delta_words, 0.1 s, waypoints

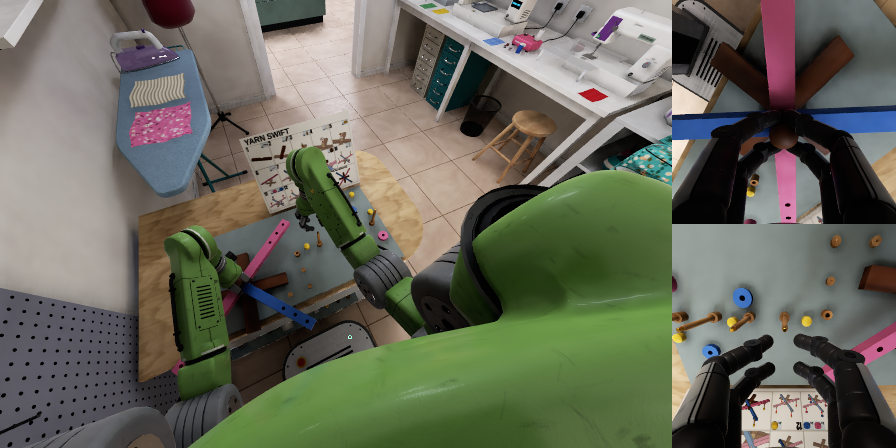R -69 631 387, 0 100 0, -90 0 -43, 22, tips 18 -19 147, 18 19 146, -18 19 146, -18 -19 146. L -297 674 196, 0 100 1, -86 0 51, 1, tips 20 6 145, 18 -11 145, -18 -7 145, -18 9 145. Base. Camera 781, 0 86 51, 100 0 0

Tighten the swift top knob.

R down 1 away 1 open 1t500500500i500500500m500500500r500500500 L down 2 cw 2 close 1t498490495i500518492m500516492r500485493 B500500500
